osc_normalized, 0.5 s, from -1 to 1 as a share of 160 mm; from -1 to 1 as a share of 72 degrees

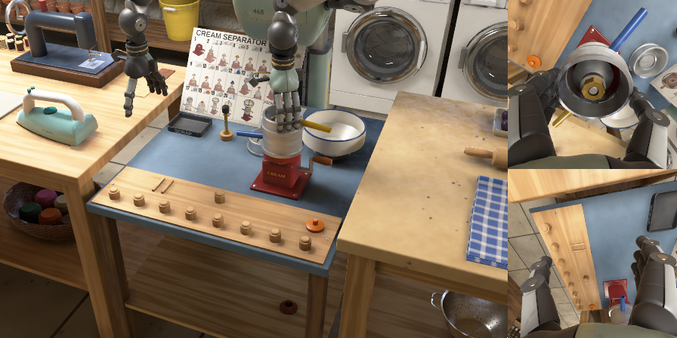R 516 -260 235, 0 0 -100, -100 8 0, 126, tips 0 -74 145, 23 72 147, 0 72 147, -23 72 147. L 440 134 227, 0 2 -100, -83 -56 -1, 105, tips 0 64 145, 23 -54 147, 0 -59 146, -23 -54 147. Base. Camera 1735 573 1010, -76 -31 -58, -37 93 -1

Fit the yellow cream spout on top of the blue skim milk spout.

[0.000, 0.000, 0.000, 0.000, 0.000, 0.000, -1.00, 0.000, 0.000, 0.000, 0.000, 0.000, 0.000, 0.000, 0.000, 0.000, 0.000, 0.000, 0.000, -0.001, 0.001, -0.036, 0.000, 0.000, 0.000, -0.42, 0.000, 0.000, 0.000, 0.000, 0.000, 0.000, 0.000, 0.000, 0.000, 0.000, 0.000, 0.000, 0.000, 0.000, 0.000]
